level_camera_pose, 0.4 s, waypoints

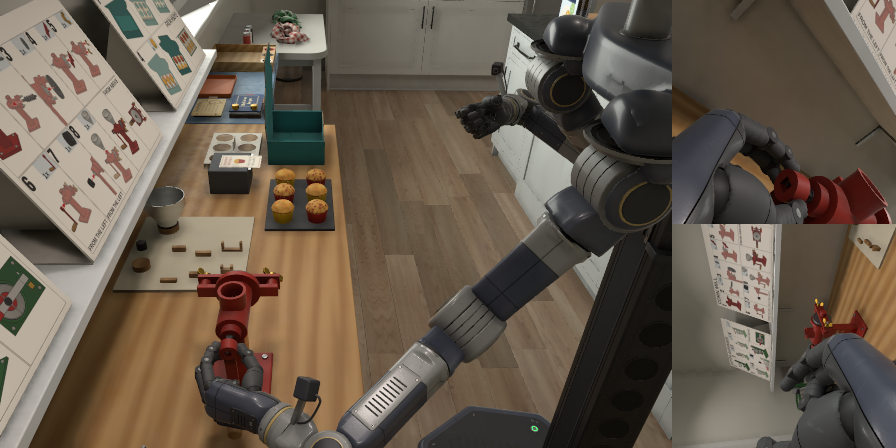R 301 396 1076, -19 -48 -86, -91 41 -3, 29, tips 15 16 124, 15 77 125, 7 43 74, -10 40 66, -21 39 60. L -149 619 602, -23 3 97, 97 7 22, 19, tips 16 -28 124, 24 -63 125, 6 -60 125, -10 -43 56, -22 -41 51. Base. Camera 781, 1 54 84, 100 -2 0
R575599519481452414409541497029t500500500i500500500m500500500r500500500l500500500 L463655401477503597597507522019t500500500i500500500m500500500r500500500l500500500 B500500500

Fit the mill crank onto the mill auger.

R575599519481452415409541497029t500499500m500500499r500500499 L463655403482509598598507518005t503475491i497513495m500510496l501500501
